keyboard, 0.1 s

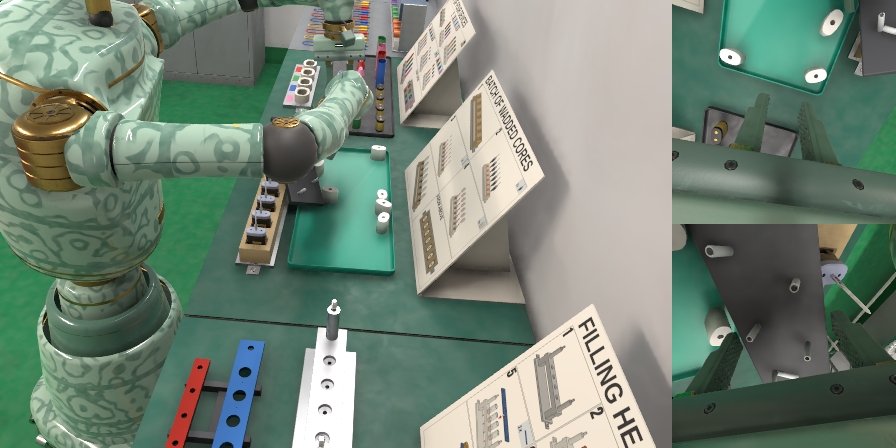R -53 594 1039, -48 81 34, -85 -33 -42, 90. L 37 509 1180, 8 99 -11, -100 8 0, 30. Base. Camera 678, 3 60 80, 100 -5 0

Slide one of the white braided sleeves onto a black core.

R> x6
